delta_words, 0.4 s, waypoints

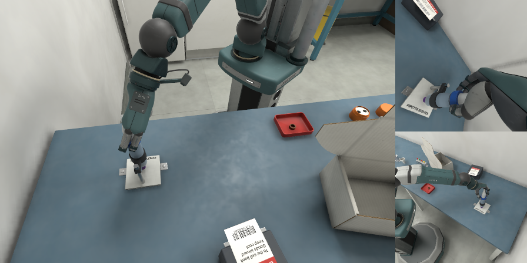R -156 418 314, -38 92 6, -12 2 -99, 32, tips 15 23 124, 21 70 125, 4 70 124. Base. Camera 576, 0 78 63, 100 0 0

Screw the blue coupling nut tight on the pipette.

R left 5 up 2 near 1 tipnear 16 cw 43 tipright 29 close 15t501519496i499488497m501495500 B500500500
